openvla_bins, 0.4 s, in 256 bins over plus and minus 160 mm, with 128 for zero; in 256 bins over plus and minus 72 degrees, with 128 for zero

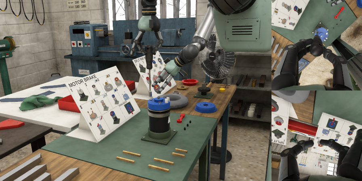R 126 -62 1398, -62 54 57, -25 55 -80, 15, tips 0 -17 129, 23 103 129, 0 15 131, -23 102 130. L 59 -166 1084, 3 95 31, 99 -6 10, 19, tips 0 18 145, 23 -18 146, 0 -19 146, -23 -78 145. Base. Camera 543, -5 -96 -28

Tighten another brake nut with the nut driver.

128 128 128 128 128 128 29 128 128 128 128 128 128 128 128 128 128 128 128 133 116 128 124 49 104 10 128 128 128 128 127 129 128 129 128 128 128 128 128 128 128
